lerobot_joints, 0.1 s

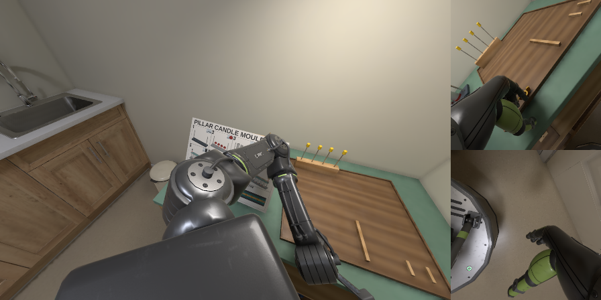R joints 20 28 -109 30 106 -22 22, 123 -333 437, -71 23 -67, 61 -28 -74, 96, tips 15 -12 123, 21 106 124, 4 106 125, -13 107 122, -28 104 102. L joints 68 34 -107 132 28 -106 131, 344 135 851, 1 -1 -100, -87 -50 0, 23, tips 15 -21 124, 15 -73 125, 6 -44 75, -10 -40 66, -21 -39 60. Torso joints 450. Base. Head 73 42. Camera 46 79 1426, 22 71 -67, 96 -29 0
{"right_j1.pos": 19.7, "right_j2.pos": 27.6, "right_j3.pos": -108.6, "right_j4.pos": 30.2, "right_j5.pos": 105.7, "right_j6.pos": -21.8, "right_j7.pos": 22.0, "right_grip.pos": 100, "right_thumb_x.pos": 15.0, "right_thumb_y.pos": -12.1, "right_thumb_z.pos": 123.1, "right_index_x.pos": 21.1, "right_index_y.pos": 105.7, "right_index_z.pos": 124.2, "right_middle_x.pos": 4.0, "right_middle_y.pos": 106.4, "right_middle_z.pos": 125.3, "right_ring_x.pos": -12.5, "right_ring_y.pos": 106.7, "right_ring_z.pos": 121.6, "right_little_x.pos": -28.1, "right_little_y.pos": 104.4, "right_little_z.pos": 102.2, "left_j1.pos": 67.8, "left_j2.pos": 34.4, "left_j3.pos": -107.0, "left_j4.pos": 131.6, "left_j5.pos": 28.3, "left_j6.pos": -106.3, "left_j7.pos": 130.7, "left_grip.pos": 23, "left_thumb_x.pos": 15.0, "left_thumb_y.pos": -20.8, "left_thumb_z.pos": 124.4, "left_index_x.pos": 15.1, "left_index_y.pos": -73.0, "left_index_z.pos": 125.1, "left_middle_x.pos": 6.1, "left_middle_y.pos": -43.6, "left_middle_z.pos": 74.6, "left_ring_x.pos": -10.0, "left_ring_y.pos": -40.4, "left_ring_z.pos": 66.2, "left_little_x.pos": -21.0, "left_little_y.pos": -39.4, "left_little_z.pos": 60.0, "t1.pos": 450.2, "forward.pos": 0.0, "left.pos": 0.0, "turn_left.pos": 0.0, "pan.pos": 72.9, "tilt.pos": 41.8}

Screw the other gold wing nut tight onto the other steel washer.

{"right_j1.pos": 19.7, "right_j2.pos": 27.6, "right_j3.pos": -108.5, "right_j4.pos": 30.1, "right_j5.pos": 105.7, "right_j6.pos": -21.8, "right_j7.pos": 22.0, "right_grip.pos": 100, "right_thumb_x.pos": 14.9, "right_thumb_y.pos": -12.0, "right_thumb_z.pos": 123.1, "right_index_x.pos": 21.1, "right_index_y.pos": 105.6, "right_index_z.pos": 124.3, "right_middle_x.pos": 3.9, "right_middle_y.pos": 106.3, "right_middle_z.pos": 125.3, "right_ring_x.pos": -12.6, "right_ring_y.pos": 106.7, "right_ring_z.pos": 121.6, "right_little_x.pos": -28.2, "right_little_y.pos": 104.3, "right_little_z.pos": 102.2, "left_j1.pos": 68.1, "left_j2.pos": 35.3, "left_j3.pos": -106.8, "left_j4.pos": 130.9, "left_j5.pos": 28.2, "left_j6.pos": -104.9, "left_j7.pos": 129.7, "left_grip.pos": 24, "left_thumb_x.pos": 15.1, "left_thumb_y.pos": -21.0, "left_thumb_z.pos": 124.4, "left_index_x.pos": 15.0, "left_index_y.pos": -73.0, "left_index_z.pos": 125.1, "left_middle_x.pos": 5.7, "left_middle_y.pos": -43.8, "left_middle_z.pos": 74.5, "left_ring_x.pos": -10.1, "left_ring_y.pos": -39.7, "left_ring_z.pos": 65.6, "left_little_x.pos": -21.1, "left_little_y.pos": -39.1, "left_little_z.pos": 59.5, "t1.pos": 450.2, "forward.pos": 0.0, "left.pos": 0.0, "turn_left.pos": 0.0, "pan.pos": 72.9, "tilt.pos": 41.8}
